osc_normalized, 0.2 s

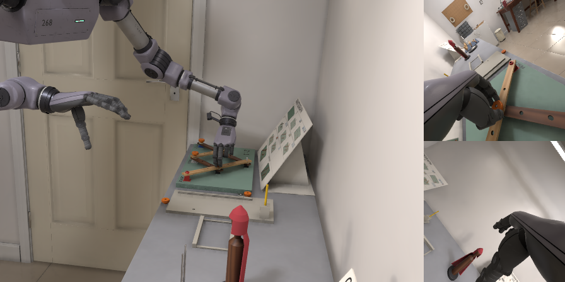R 351 -148 346, 70 8 -71, 60 48 64, 96, tips 15 -12 123, 26 105 124, 5 106 125, -16 106 122, -40 102 103. L 344 498 63, 1 -1 -100, -29 96 -1, 16, tips 17 -31 124, 22 -64 125, 5 -62 125, -12 -43 56, -28 -40 51. Base. Camera 1070 -998 690, -43 85 -31, 88 47 6

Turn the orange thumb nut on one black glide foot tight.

[0.000, 0.000, 0.000, 0.000, 0.000, 0.000, -1.00, 0.000, 0.000, 0.000, 0.000, 0.000, 0.000, 0.000, 0.000, 0.000, 0.000, 0.000, 0.000, 0.000, 0.000, 0.000, -0.002, 0.000, 0.000, 0.006, 0.004, -0.072, 0.96, -0.005, 0.008, 0.007, 0.000, 0.000, 0.000, 0.000, 0.000, 0.000, 0.000, 0.000, 0.000, 0.000, 0.000, 0.000, 0.000, 0.000, 0.000]
